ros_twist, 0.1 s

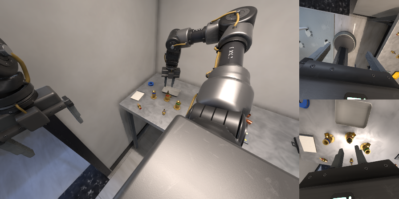R 368 -617 144, 0 1 -100, -85 -52 0, 35. L 386 -22 315, 0 0 -100, 0 -100 0, 110. Camera 101 -66 580, 45 -57 -69, -79 -62 0

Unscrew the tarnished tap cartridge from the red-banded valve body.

right_twist: {linear: {x: -0.010, y: -0.007, z: -0.095}, angular: {x: -0.02, y: -0.05, z: -0.06}}
right_gripper: {position: 0.035}
left_twist: {linear: {x: 0.000, y: 0.000, z: 0.000}, angular: {x: 0.00, y: 0.00, z: 0.00}}
left_gripper: {position: 0.110}
